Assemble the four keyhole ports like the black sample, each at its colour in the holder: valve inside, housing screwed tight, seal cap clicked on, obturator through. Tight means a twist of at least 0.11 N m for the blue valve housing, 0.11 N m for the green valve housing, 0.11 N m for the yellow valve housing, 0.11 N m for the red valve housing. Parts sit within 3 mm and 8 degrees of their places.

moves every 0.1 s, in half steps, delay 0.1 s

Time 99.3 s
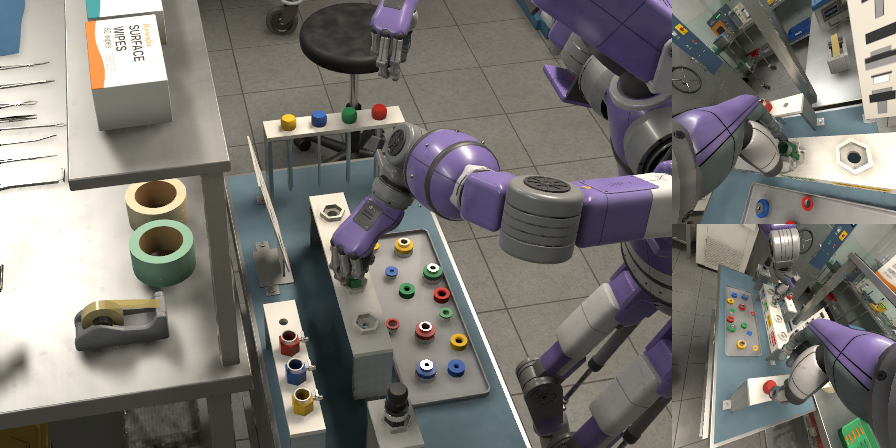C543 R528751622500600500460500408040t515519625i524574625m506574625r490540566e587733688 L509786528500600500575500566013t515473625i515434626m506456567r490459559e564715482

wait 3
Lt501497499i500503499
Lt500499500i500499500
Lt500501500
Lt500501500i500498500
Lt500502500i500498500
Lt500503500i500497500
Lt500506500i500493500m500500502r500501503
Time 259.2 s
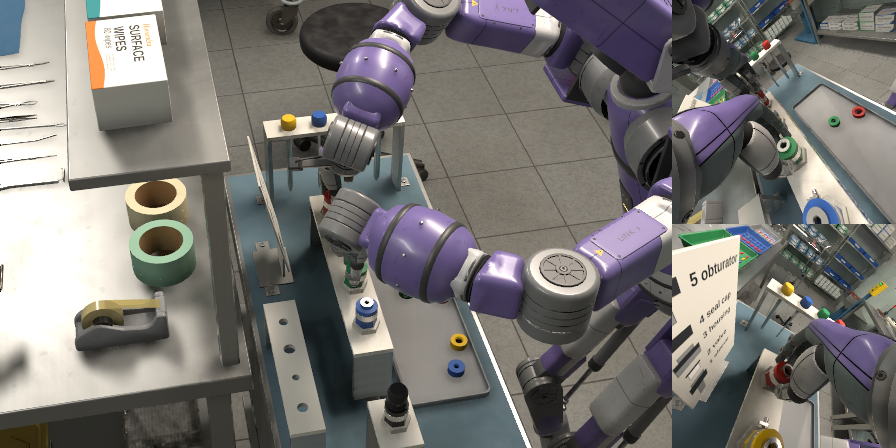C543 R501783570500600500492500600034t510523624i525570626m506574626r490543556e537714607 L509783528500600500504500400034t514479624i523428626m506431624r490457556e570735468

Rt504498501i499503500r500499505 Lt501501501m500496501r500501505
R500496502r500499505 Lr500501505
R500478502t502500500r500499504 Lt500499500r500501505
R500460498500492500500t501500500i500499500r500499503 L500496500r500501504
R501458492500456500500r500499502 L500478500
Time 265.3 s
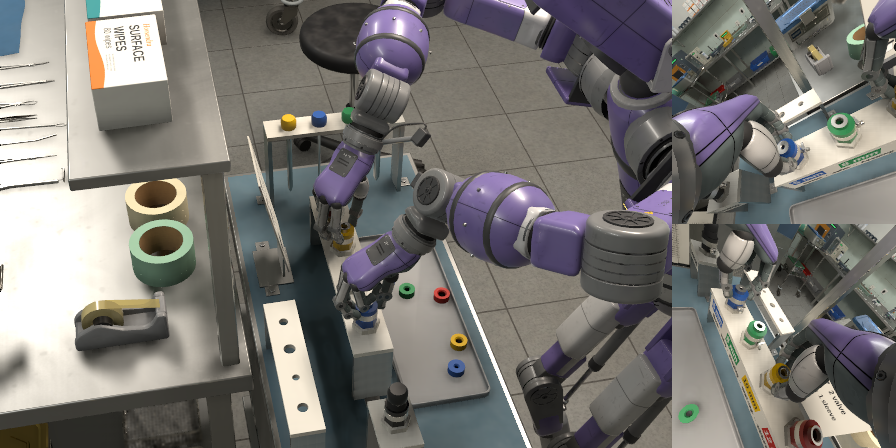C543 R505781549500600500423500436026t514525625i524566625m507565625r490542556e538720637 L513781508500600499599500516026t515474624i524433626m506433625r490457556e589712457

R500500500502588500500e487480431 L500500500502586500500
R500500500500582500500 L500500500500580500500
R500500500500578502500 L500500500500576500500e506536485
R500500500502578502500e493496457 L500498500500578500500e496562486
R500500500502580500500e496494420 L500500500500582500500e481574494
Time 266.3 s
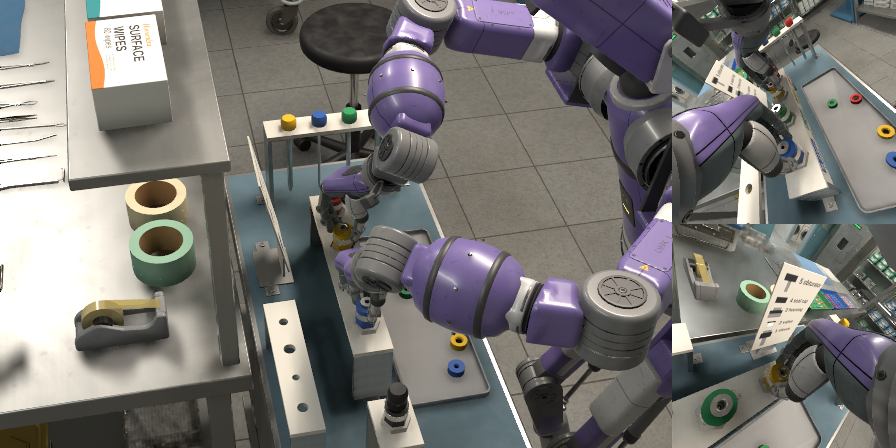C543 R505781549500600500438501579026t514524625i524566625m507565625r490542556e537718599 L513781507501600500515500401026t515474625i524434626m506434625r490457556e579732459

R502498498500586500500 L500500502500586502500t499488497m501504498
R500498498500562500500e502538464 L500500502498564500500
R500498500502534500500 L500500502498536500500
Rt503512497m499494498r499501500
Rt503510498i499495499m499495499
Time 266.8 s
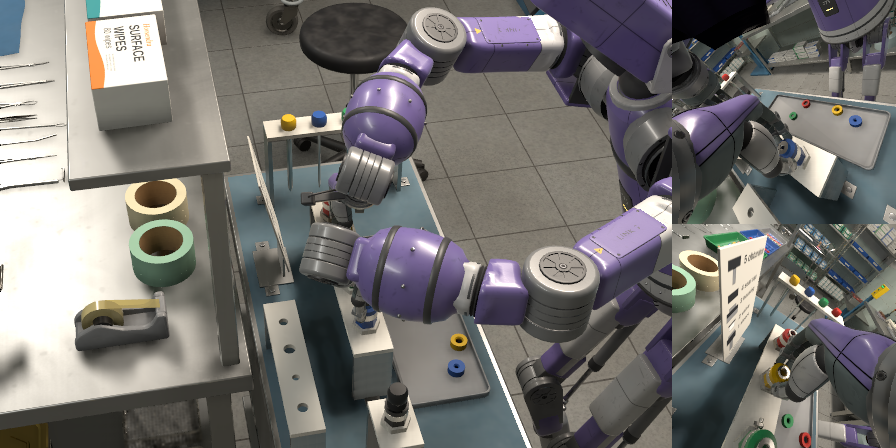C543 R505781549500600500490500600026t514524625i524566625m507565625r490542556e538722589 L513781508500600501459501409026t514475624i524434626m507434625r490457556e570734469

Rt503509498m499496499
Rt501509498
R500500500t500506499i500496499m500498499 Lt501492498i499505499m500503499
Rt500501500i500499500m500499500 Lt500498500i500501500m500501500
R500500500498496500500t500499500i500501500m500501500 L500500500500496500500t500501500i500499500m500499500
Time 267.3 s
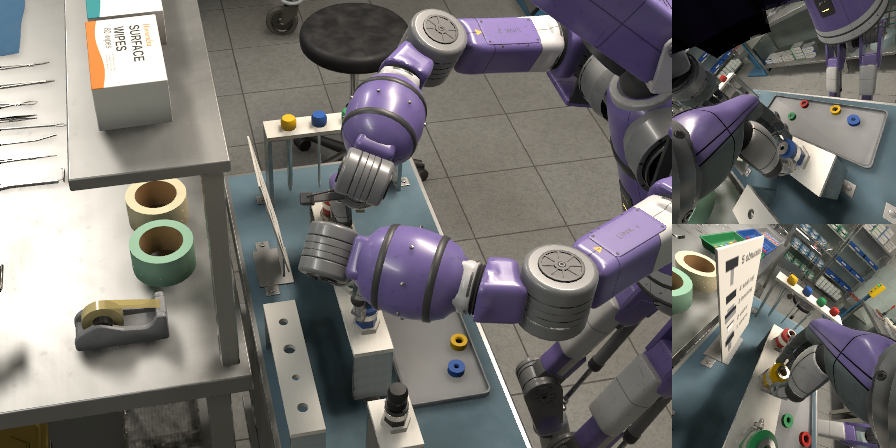C543 R505781549500600501490499600027t516524625i524566626m506565625r489543556e538722589 L513781507500600500459500409026t514475624i524434626m507433625r490457556e569734469

R500500500498494500500t500499500i500502500m500501500 L500500500500492500500t500501500i500499500m500498500
R500498500500486500500t500498500i500502500m500502500 L500500500500484500500t500501500i500498500m500497500
R500500498500464500500t500498500i500502500m500503500e502472514 L500500500500466500500t500502500i500497500m500497500
R500500500500442500500t500495500i500506500m500507500r500499502 L500500498500444500500t500505500i500493500m500495500r500501502
R502500502500420500500t500497500r501498506e498462549 L502500498500420500500t501504500r500501505e560488444
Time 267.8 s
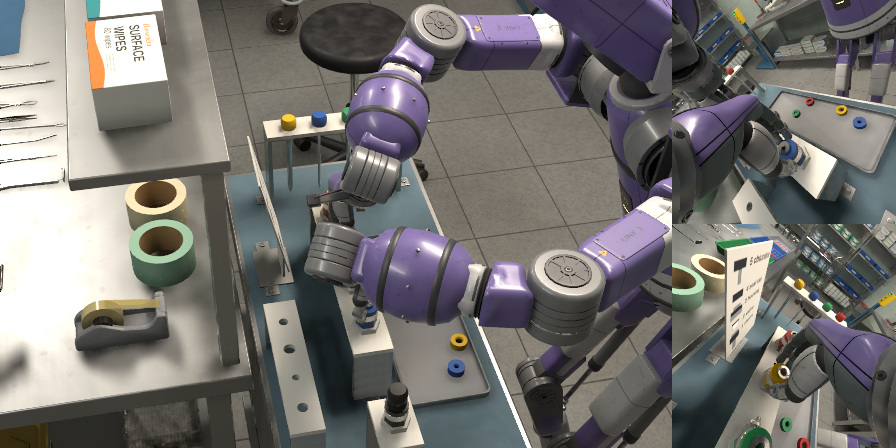C543 R505781549500600500471500596033t515521625i524569626m506569626r489543556e538717594 L513781508500600500477500403033t514478625i524431626m507430625r490457556e575734463

R500502500500406500500r501497507 L502500500500406500500t501502500i500496499r500501505
R500500500500400498500i500501500r501498506 L500498500500398500500r500501506
R500500502500402498500t500501500m501500500r500499504 L500500500500400500500r500501505e564472460
R500500502500408500500r500500503 L500498502502408502500i500501500r500501504
R500500502500416500500 L502500502502416502500
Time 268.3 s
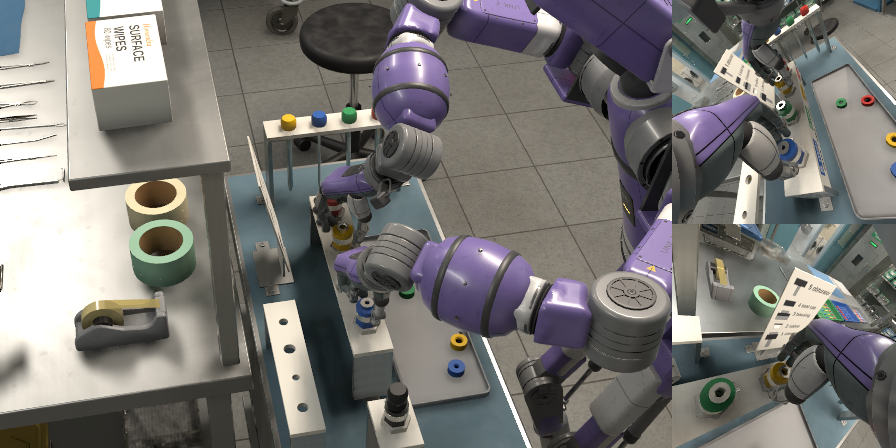C543 R505781549500600500408500540040t515519625i524574626m506574626r490540564e537712613 L513781507500600499559499419040t515481625i524426625m507427625r490459564e591727452

R500500500500418500500 L500500500500416500500r500500501
R500500500500418500500 L500500500500416500500
R500502500500418498500e509510571 L498500502500416500500e491492507
R500502500500412498500 L498500500500410500500
R498502502500408498500 L498500498500406502500
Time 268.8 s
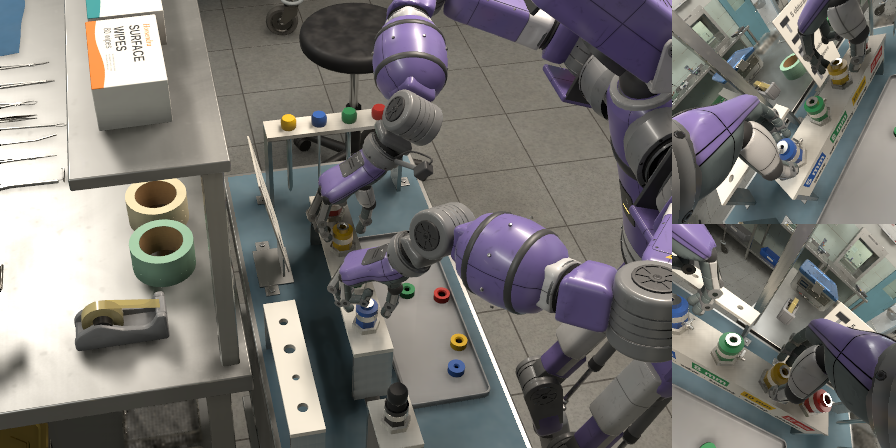C543 R505781549500600501406500465039t515520625i524574626m507574626r490540566e539715632 L513781508501600499598499483039t515481625i524427625m507426625r490460566e591723453

R498502502500412500500e508520549 L498500500500410502500e452482536
R498500500500420500500 L498500500500416500500
R498500500500422498500 L498500498500418500500
R498500500500422498500 L500500498500420500500
R498502500500420500500e485572496 L500502500500422498500e447482559
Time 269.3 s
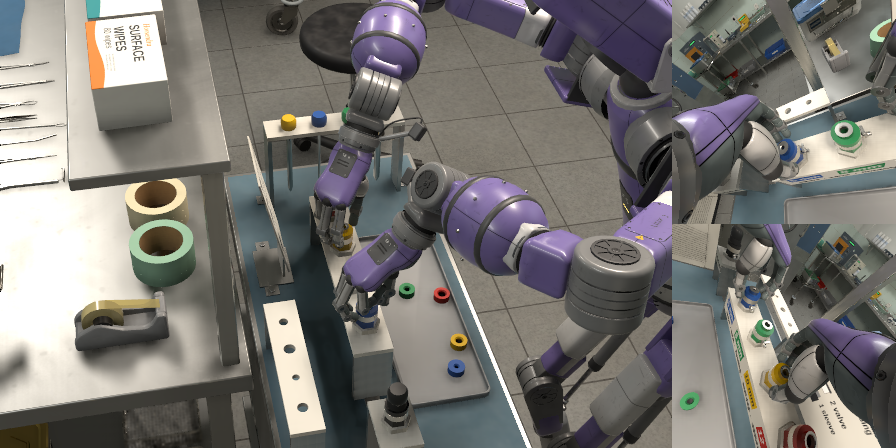C543 R505781549500600501458501409039t515520625i524574626m507574626r490540566e539722640 L513781507499600501582500558039t515481625i524427625m507426625r490460566e578720463

R500502500500412500500 L500502502498414498500
R500502502500406498500 L498500500498406498500e444488571
R500500500500400500500 L500502500500402498500e451482575
R500502498500398500500 L500500500500400498500e459468580
R502502498500412500500 L500500500500412500500e468470570
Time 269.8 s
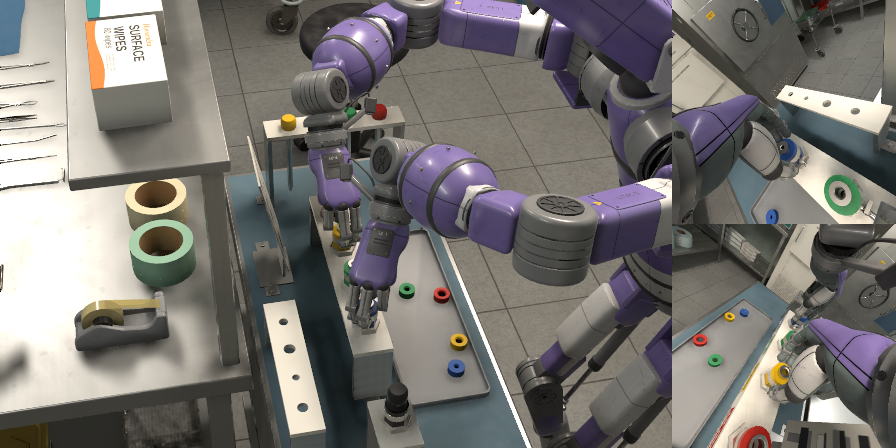C543 R505781549500600500539500408039t515520625i524574626m507574626r490540566e534736627 L513782507500600500512500599039t515481625i524427625m507426625r490460566e565715482

R502498498500428500500 L500498500498428500500e479480555
R500498500500456502500 L502500500500456500500
R500500500502482502500 L500500500
L500500500500498500500
hold
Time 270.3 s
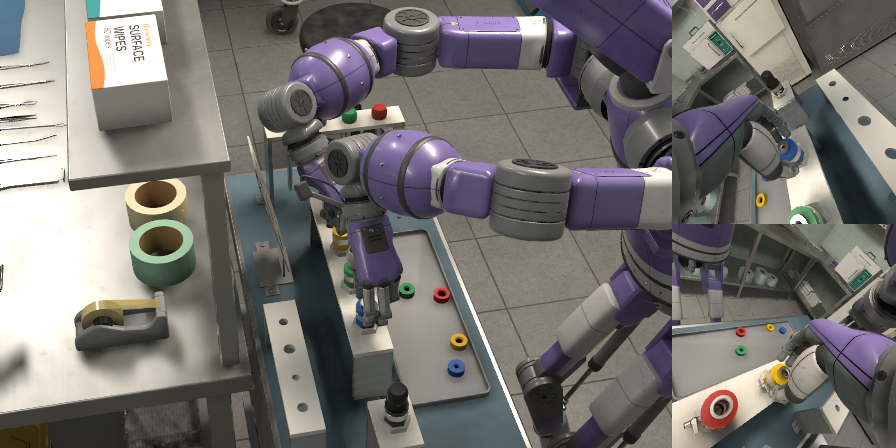C543 R505781549500600500575499433039t515520625i524574626m507574626r490540566e533736616 L513781507500600500468500595039t515481625i524427625m507426625r490459566e562713489

R500500500500500500500
hold
Rt500506500i500494500m500495500 Lt500494500i500504500m500505500
Li500505500
Rt500506500i500493500m500494500 Lt500494500i500505500m500505500
Rt499501500i500493500m500494500 Lt500494500i500505500m500505500
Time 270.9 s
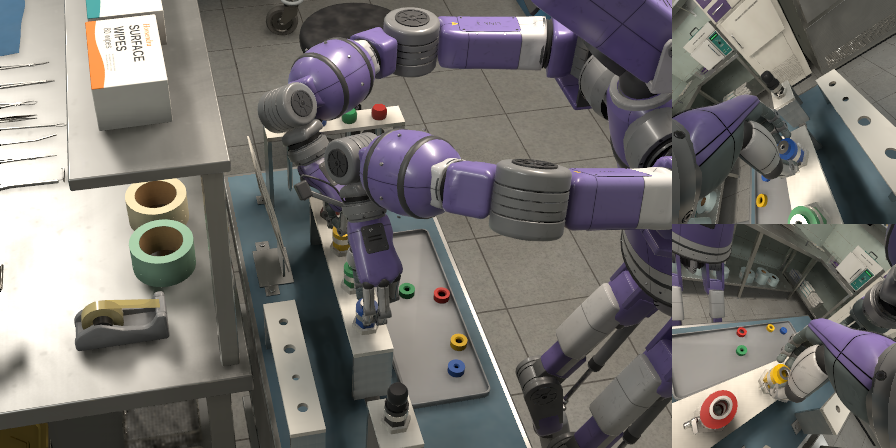C543 R505781549500600500575500433030t516524625i524569626m507569626r490540566e533736616 L513781508500600500469500595031t515476625i524430625m507431625r490460566e562713489

Ri500493500m500494500 Lt500499500i500505500m500505500
Ri500495499m500500499 Lt500497499i499501499m500501499
Rt501509498i499498499m500498499 Lt501492498i499502499m499502498r500500499
R498502500t501514497i499497499m499497499r500501498 Lt501487497i499503499m499503498r500500497
Rt501515497i499496499m499495499r500500497 Lt501487497i499505499m500505498
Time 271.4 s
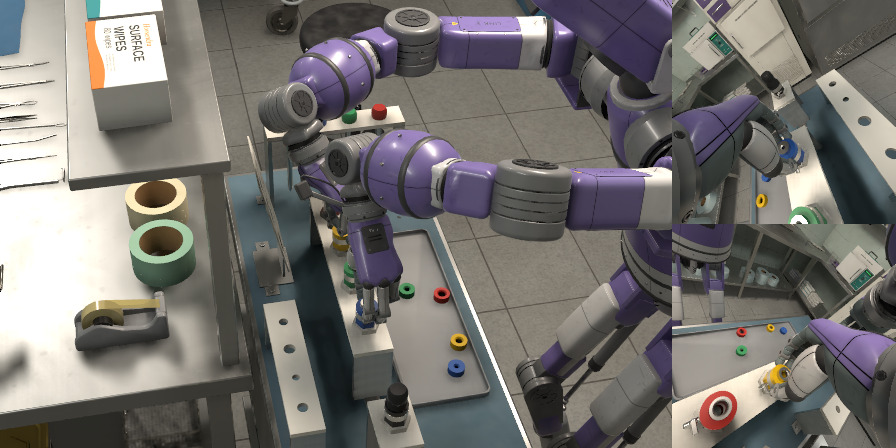C543 R505781549500600500575500433027t515524625i524565626m507567625r490540566e533736616 L513781507500600500469500595028t515475625i524432625m506432625r490459565e562713489

Rt501513497 Li499506499m500506498r500500497
R500500500500510500500i499494498m500494498r500500497 L500500500500510500500r500500497
R500502500500532500500i499493498r500500497 L500500500500532500500
R500502500500560500500 L500500500500558500500r500499497
R500500500500584502500t501513497r500500497 L500498500500584500500
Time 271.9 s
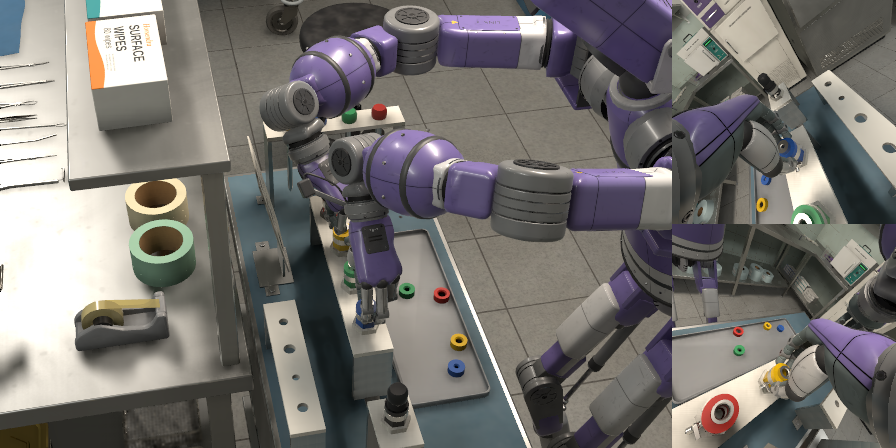C543 R505781549500600500563500423025t515525625i524565626m506567626r490540561e533737623 L513781508500600500484500599026t515474624i523432625m506432625r490459560e564711486

R500500500500596502500m500494498e519480590 L500498500500598500500t500489497r500499497e544474448
R500500500498602500500r500501497 L500500500502602500500
R500500502498598500500 L500500500502596500500e554490433
R500502500498592500500 L500500500500590500500r500499498
R500500500498586500500r500501499e512446513 L500500500500584500500
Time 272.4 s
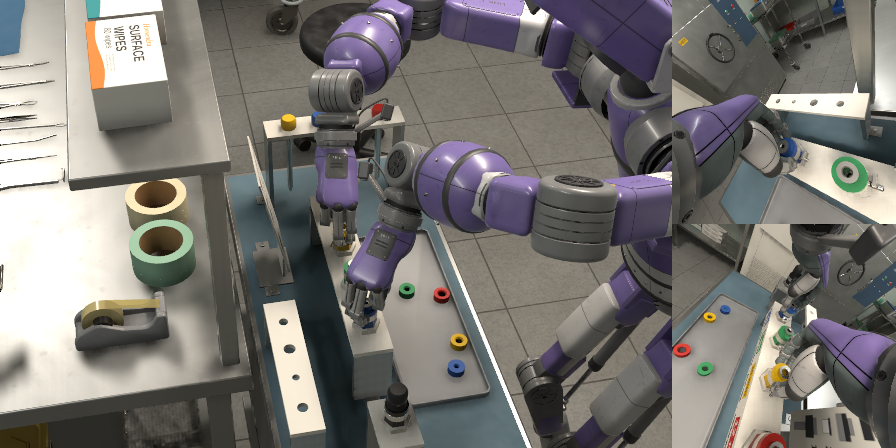C543 R505781549500600501482501402025t515526625i524565626m506567626r490541557e538728640 L513781508500600500565500576027t515474624i523432625m506432625r490458557e576708470

R500500502498584500500 L500500500500582500500e555512441
R500500500500584500500e501472488 L502500498502584500500
R500500500500586500500r499501499 L500500500502584500500
R498500500500588500500 L500500500500586500500
R498500500500590500500 L500500500500588500500e538516469
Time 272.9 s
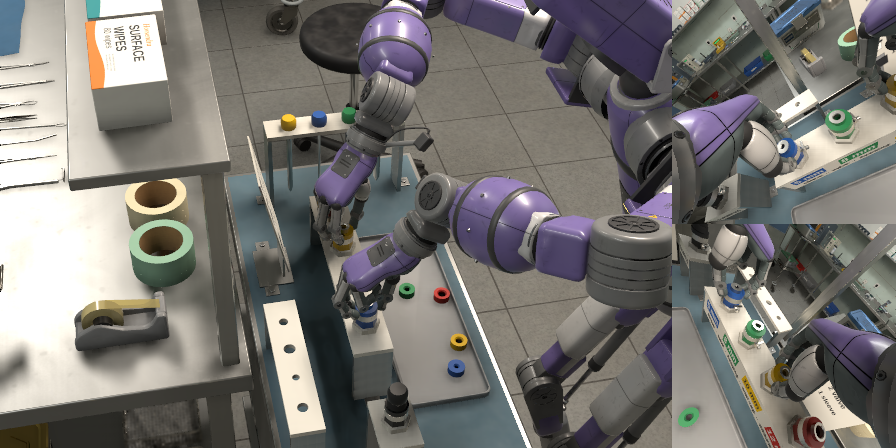C543 R505781549500600500419500442025t515526625i524565626m506567626r490543556e538721636 L513781508500600500600500509026t515474624i523432625m506432625r490457556e589713457

R500498500500586500500 L500500500502584500500
R500500500500580500500e490486433 L498498500502578500500e512530482
R500500500500578500500 L498498500500576502500e502560480
R500498500502578500500 L500500500500578502500e490580487
R500498500502582500500 L500500500500584500500t499488497m500505499e476578499
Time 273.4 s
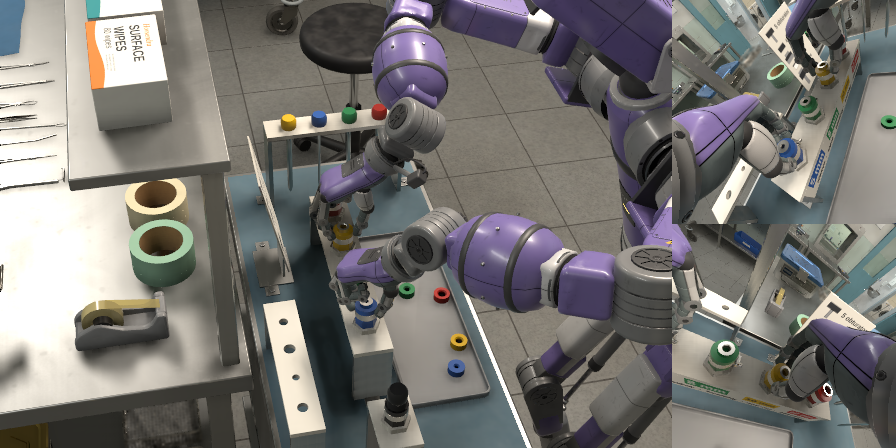C543 R505782549500600500401500512025t515526625i524565626m506567626r489543556e535718618 L513781508500600500580500440027t515474624i523432625m506432625r490457556e592724452

R500500500500590500500 L500500500500590500500
R502504502500598498500e502514415 L500504502500598500500
R502500500500602500500e509504410 L500500502500604500500
R500500498500604500500e514504416 L500498502500606500500
R500498500500594500500 L500498502500596500500
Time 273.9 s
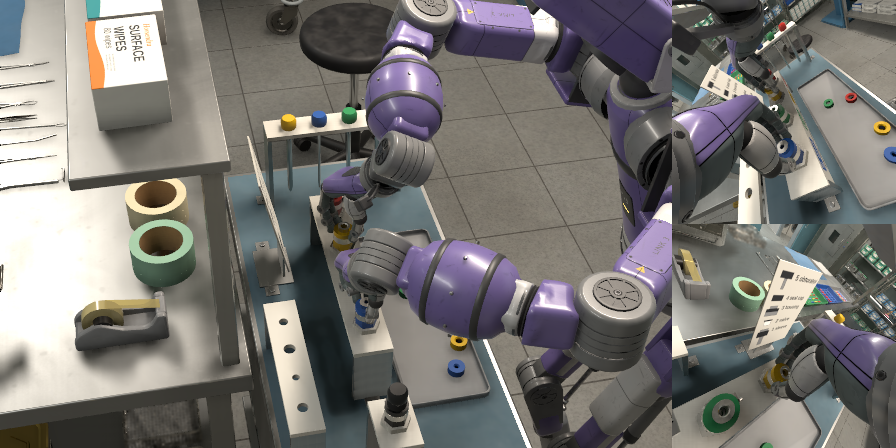C543 R505781549500600500445500584025t515526625i524565626m506567626r489543556e537720597 L513781507500600500507500400027t514474624i523432625m506432625r490457556e578734461

R502498500500576500500 L500500502500578500500
R502498500500550502500 L500500502498554500500
hold
R500500500500504500500t503513497i498493498m500493497
hold
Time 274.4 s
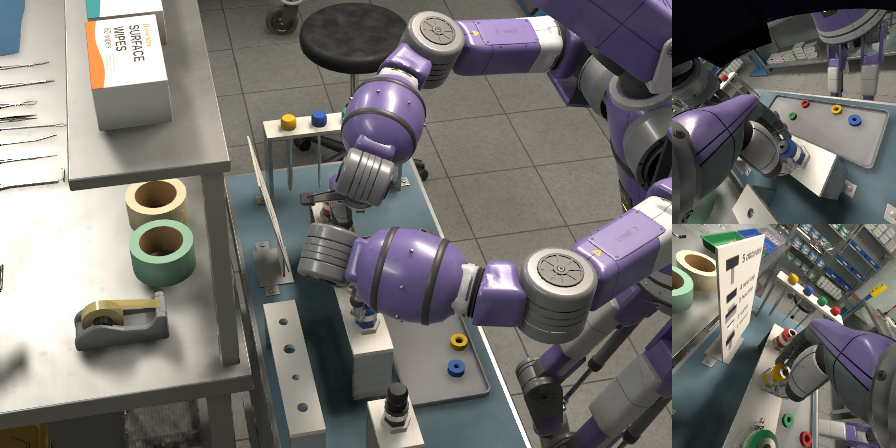C543 R505781549500600500490500600025t515526625i524565626m506567626r489543556e538724590 L513781507500600501459501409026t514474624i523432625m506432625r490457556e569735469

hold
Lt501489498
hold
Rt500509498i499495499m500496499 Lt501492499i500504499m500504499
Rt500503500i500498500m500499500 Lt500498500i500501500m500501500
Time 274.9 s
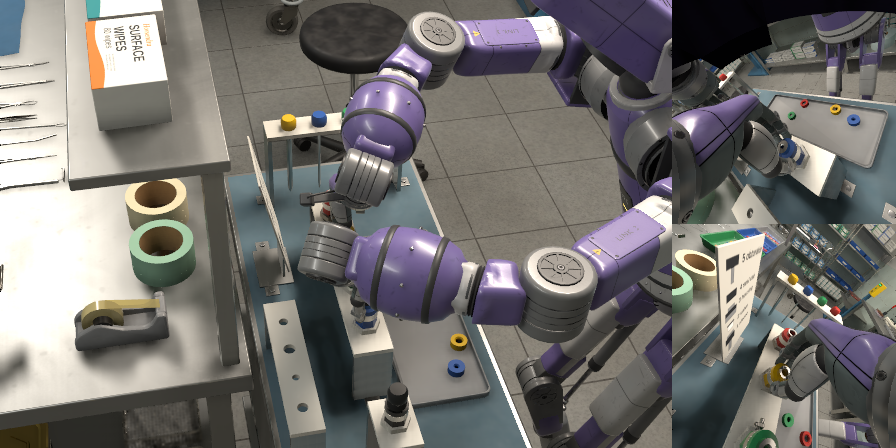C543 R505781549500600500490500600025t516525625i523565626m506566625r489543556e538724590 L513781507500600500459500409027t514474624i523433625m506432625r490457556e569735469

R500500500500498500500t500499500i500501500m500501500 L500500500500498500500t500500499i500499500m500499500
R500500500500494500500t500499500i500501500m500501500 L500500500500496500500t500501499i500498500m500498500
R500500500500486500500t500498500i500502500m500502500e501486506 L500500500500488500500t500501500i500497500m500498500
R500500500500468500500t500498500i500502500m500502500e503466512 L500500500500468500500t500502500i500497500m500497500
R502500500500448500500t500494499i500508499m500506499r500499502e507446521 L502500500500446500500t500504500i500496500m500495500r500501502
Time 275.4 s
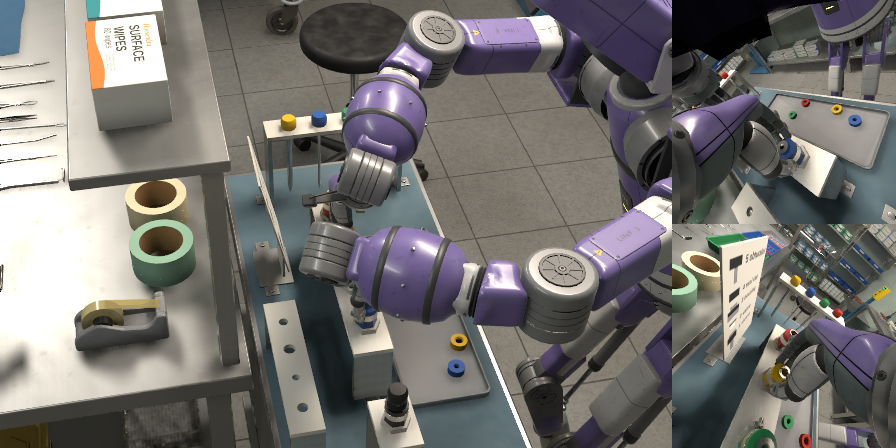C543 R505782549500600500482500598030t516523625i524568626m506569626r489543556e538720591 L513781508500600500466500406031t514476624i524430626m506430626r490457556e572735467

R502500500500426500500t499496499i500506499r500499505 L502502500500426500500t501504500m500496500r500501505
R502504502500412498500t499498500m500504500 L502504500500410500500i500498500r500502508e567490441
R500502502500404498500t499500500r501499505 L500500500500404502500t501501500
R498502502500406500500r501499505 L500502500500404502500r500501505
R500502500500410500500r501499505 L500502500502408502500e553474469
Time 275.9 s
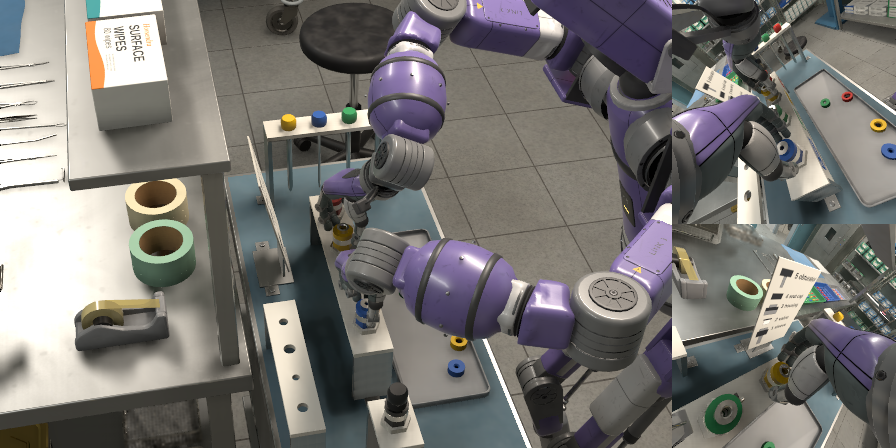C543 R505782549500600500420500559040t515519624i524574625m506574625r490541562e538712607 L513782507500600499539499408039t515480624i524427626m506426626r490459563e588732453

R500502500500416500500 L500500500502416502500r500500502
R500502500500426500500 L500500500502426500500
R500504500500436498500e503504560 L500502502502434500500
R500502500500458498500 L500502500500456500500
hold
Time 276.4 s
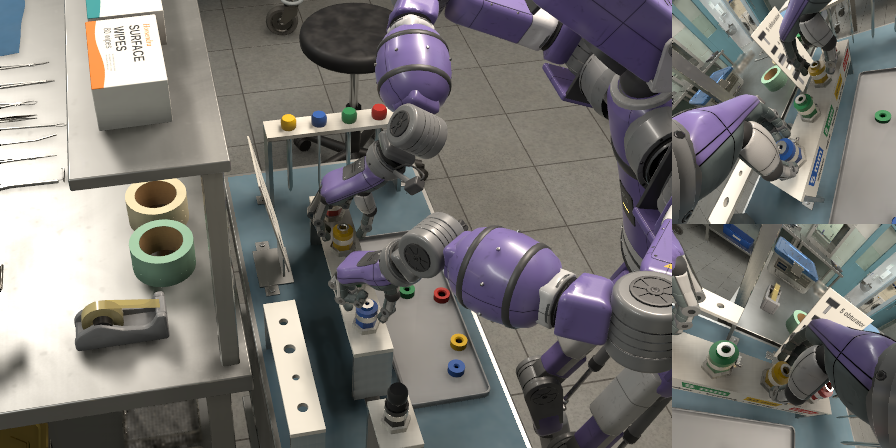C543 R505782549500600501400500495040t515520624i524574625m506574625r490541566e538711623 L513782508500600500589500454039t515480624i524427626m506426626r490460566e593725451

hold
hold
hold
hold
hold
R498500500
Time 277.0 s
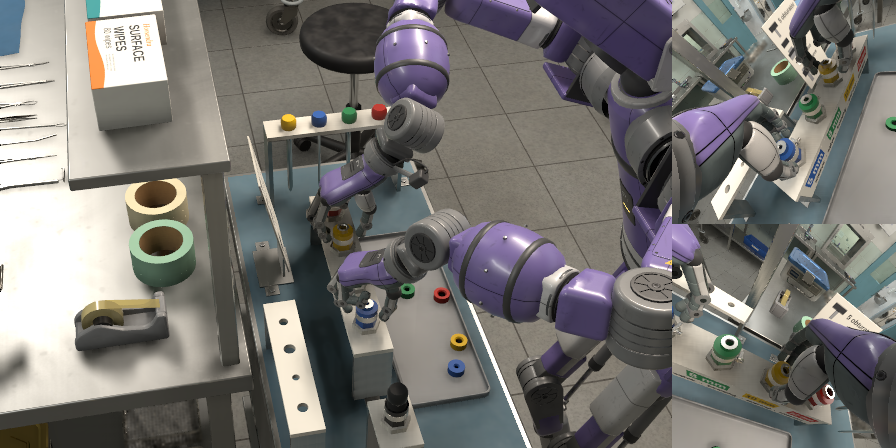C543 R505783549500600500400500492040t515520624i524574625m506574625r490541566e538712623 L513783508500600500590500457039t515480624i524427626m506426626r490460566e593726451

hold
hold
Rt500501500i500499500m500498500 Lt500499500i500502500m500503499
Rt500505500i500496500m500495500 Lt500496500i500505500m500506499
Rm500495500 Li500505500
Ri500496500m500495500 Lt500496500i500506500m500505500
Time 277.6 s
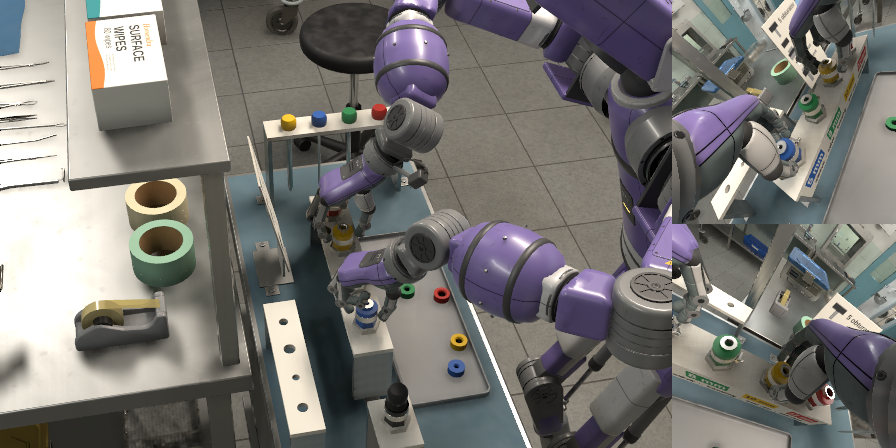C543 R505783549500600500400500492033t515523624i524571625m506570625r490541566e538712623 L513783508500600500590500457032t515477624i524431626m506431625r490460566e593726451

Rt500504500i500496500m500495500 Lt500496500i500506500m500504500
Rt500504500i500496500m500495500 Li500506500m500504500
Rt500499500i500496500m500494500 Li500502499m500501499
Rt500503499i500499500m500498499 L500500500t501488497i499506498m500505498r500500498
Rt501514497i499495499m500494498r500500498 Lt502478493i498510496m500509496r500500497
Rt502524493i499492497m499491495r500500497 Lt503475492i498512496m499511496
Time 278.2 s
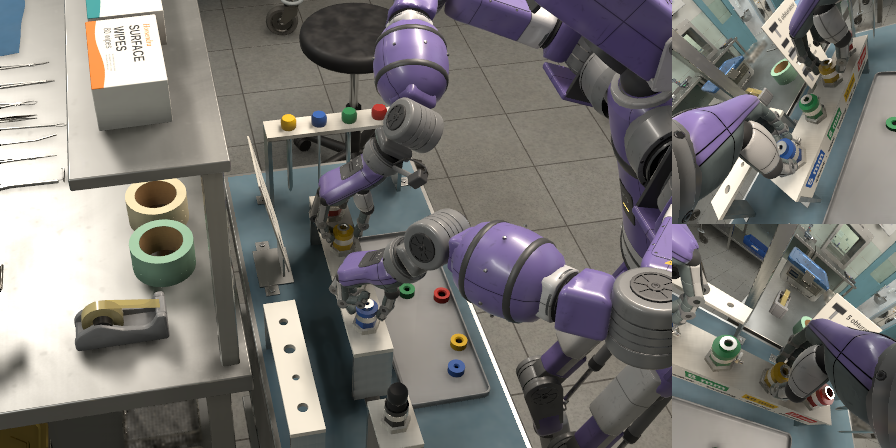C543 R505783549500600500400500492028t515524624i524567625m506566626r490541566e538712623 L513783508500600500590500457027t515475624i524434625m506433625r490460565e593726451

Rt502527492i498489497m499488495 Lt502475492i498513496m499513496r500500497
R500500500500520500500i498488497m499487495r500500497 L500500500500520500500t502476493r500500497
R500500500500544500500t502525492i498488497m500487495r500500497 L500500500500544500500
R500500498500556502500e496496448 L500500498500556500500t502476492r500499497
R500500498500558502500r500500497 L500500498502558500500
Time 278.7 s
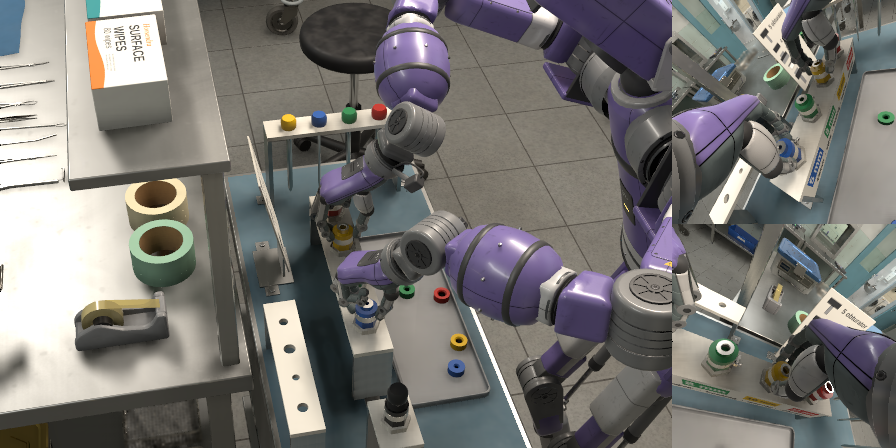C543 R505783549501600500401501513024t515527624i524567625m506566625r490541561e537712617 L513783508500600500580499440025t515474624i524435625m506434625r490459560e592728451

R500500500500554500500 L500500500500554500500
R498500500500550500500r500501497e501502456 L498500500500550500500m500512495r500499497
R500500500500546500500 L500500500500548500500t501478493m500511496e475510513
R500498502500544500500t507525492 L500500500500544502500t500477493
R500500500500530500500r499501499 L498500502500530502500t499476492m500511495r500499499
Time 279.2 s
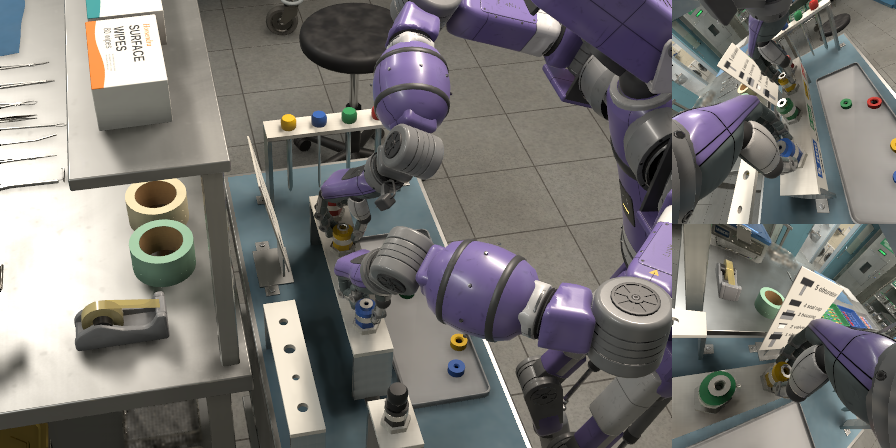C543 R505783549500600500417500556024t513527624i524566625m506566626r490542557e537713605 L513783507500600500543500410024t518474624i524435625m506434625r490458556e587732454

R500500500 Lt496476492
Lm500510496
hold
R500500500500502500500 L500498502500502500500t494476492
R500500500500518500500 L500498502500518500500
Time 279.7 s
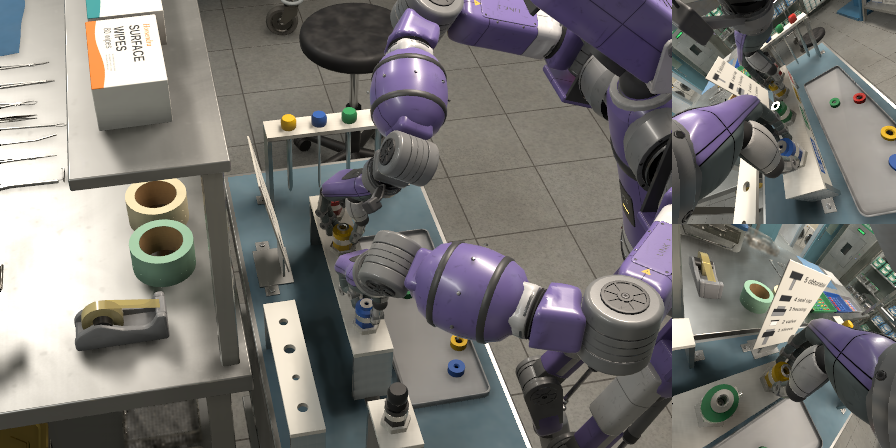C543 R505783549500600500423500564024t513527624i524566625m506566626r489542556e537713604 L513783507500600500535500406024t519474624i523435625m505435625r490457556e586732454

R500500500500536500500 L500500502500538500500
R500500500500532500500t506525491r500501499 L500500502500534500500t493476492
hold
hold
R500498500500522500500t508525491m499486494 L502500502500524500500
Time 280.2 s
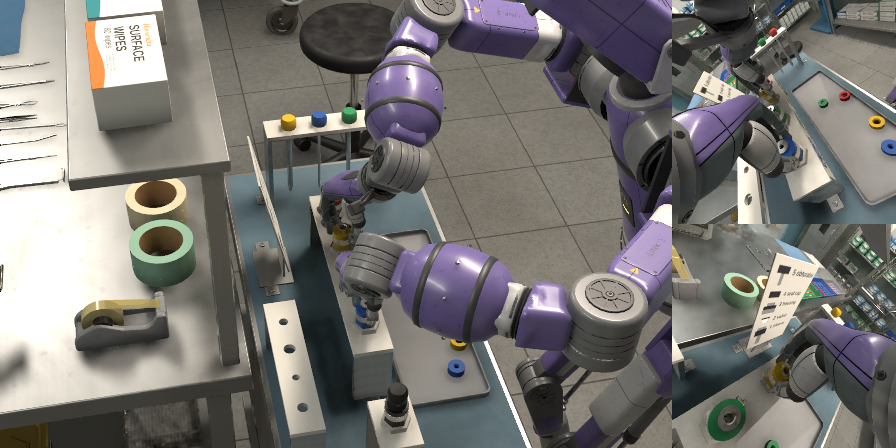C543 R505783549500600500436500577024t513527624i524566625m506566626r489543556e537715600 L513783507500600500518500402024t519474624i523434625m505436625r490457556e582734457

R500498500500540500500e504508469 L502500502500542500500t492476491i499513496m501508496e467498526
R500500500500532500500 L502500502500534498500
Rt510526491
Lt490476491m501507497
R502498502500502500500
